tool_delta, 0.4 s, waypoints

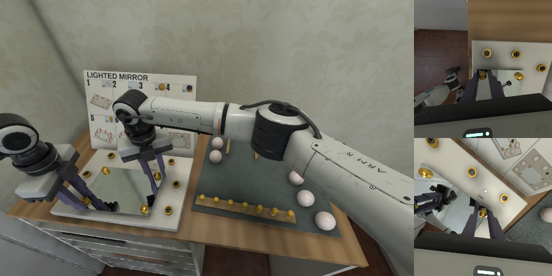R -161 471 316, 0 100 0, 93 0 36, 29. L -355 470 232, 0 100 1, -5 -1 100, 29. Base. Head -11 44. Camera 1345, 0 70 72, 100 0 0

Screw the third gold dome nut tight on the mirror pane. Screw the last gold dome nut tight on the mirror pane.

R500500500500500401500 L500500500500501401500 B500500500
